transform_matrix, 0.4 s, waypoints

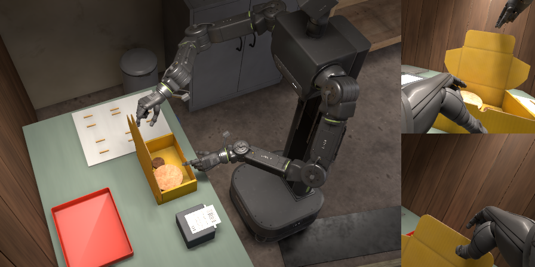R 706 -31 346, 44 35 -83, 88 4 48, 25, tips 12 13 105, 13 65 105, 5 37 62, -8 34 56, -18 32 50. L 554 22 100, 59 -65 -48, -81 -49 -33, 61, tips 13 11 103, 13 -89 104, 5 -36 62, -8 -33 56, -18 -33 50. Base. Camera 935 843 1547, -26 -52 -82, -91 42 3
right matrix: -0.195 0.878 0.437 0.706 0.937 0.036 0.346 -0.031 0.288 0.478 -0.830 0.346; gripper: 0.025; thumb: 0.012 0.013 0.105; index: 0.013 0.065 0.105; middle: 0.005 0.037 0.062; ring: -0.008 0.034 0.056; little: -0.018 0.032 0.050
left matrix: 0.025 -0.806 0.591 0.554 -0.582 -0.492 -0.647 0.022 0.813 -0.328 -0.481 0.100; gripper: 0.061; thumb: 0.013 0.011 0.103; index: 0.013 -0.089 0.104; middle: 0.005 -0.036 0.062; ring: -0.008 -0.033 0.056; little: -0.018 -0.033 0.050
base: 0.000 0.000 0.000

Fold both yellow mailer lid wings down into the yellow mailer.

right matrix: -0.149 0.877 0.457 0.715 0.944 -0.011 0.329 -0.028 0.294 0.481 -0.826 0.353; thumb: 0.013 0.013 0.105; ring: -0.009 0.033 0.055
left matrix: 0.028 -0.807 0.590 0.562 -0.584 -0.492 -0.645 0.021 0.811 -0.327 -0.485 0.089; thumb: 0.013 0.010 0.103; ring: -0.009 -0.034 0.056; little: -0.018 -0.033 0.051
base: -0.001 -0.001 0.003
